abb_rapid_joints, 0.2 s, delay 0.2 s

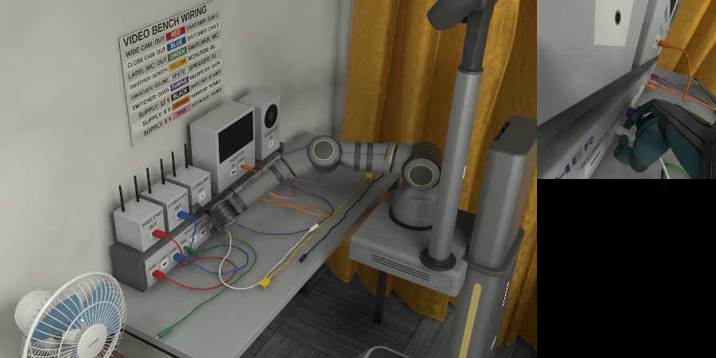R joints -16 83 45 53 82 -83 -11, 596 214 29, 52 3 -86, 5 -100 0, 2, tips 14 29 89, 17 49 92, 5 38 53. Torso joints 589. Base. Camera -390 1476 1174, 46 -72 -52, -85 -53 0
MoveAbsJ [-16.0,83.4,45.0,52.6,82.3,-82.5,-11.4], vmax, fine, tool0;
g_MoveTo 1.9;
Set_thumb [13.8,28.8,89.4];
Set_index [16.5,49.1,92.3];
Set_middle [5.2,37.5,52.9];
Set_torso [589.4];
Set_base [0.0,0.0,0.0];

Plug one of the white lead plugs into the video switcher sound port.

MoveAbsJ [-15.4,82.4,45.2,55.0,82.4,-82.9,-10.4], vmax, fine, tool0;
g_MoveTo 4.3;
Set_thumb [14.2,25.8,89.3];
Set_index [15.1,50.9,91.9];
Set_middle [5.2,37.6,53.7];
Set_base [0.2,0.1,0.0];
